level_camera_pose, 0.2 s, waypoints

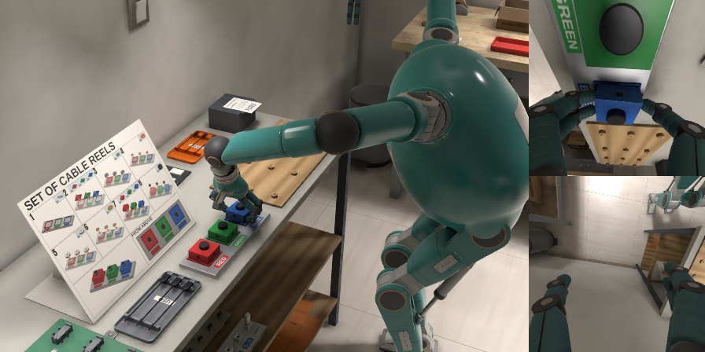R 310 784 2312, 0 100 0, -25 0 -97, 126, tips 0 -75 146, 12 74 147, -12 74 147. L -62 1027 1482, 17 94 30, -89 2 46, 58, tips 0 41 141, 12 -33 140, -12 -36 140. Base. Camera 1058, 0 53 85, 100 0 0
R577696828500600500475500403126t500500500i500500500m500500500 L485757621517594530411502546058t500500500i500500500m500500500 B500500500

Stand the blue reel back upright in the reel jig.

L485757621517594530411502545063i500488505m500500501
